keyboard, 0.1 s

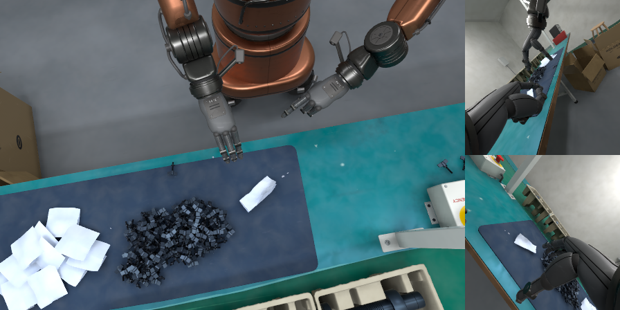R -42 608 223, 9 98 -19, 32 -21 -93, 81, tips 13 -11 103, 18 90 104, 4 89 106, -11 90 102. L 123 660 312, -41 91 -7, 67 35 65, 0, tips 28 -65 79, 24 -92 102, 4 -34 54, -8 -31 49. Camera 707, -6 96 29, 100 6 0

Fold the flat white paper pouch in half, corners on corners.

esc
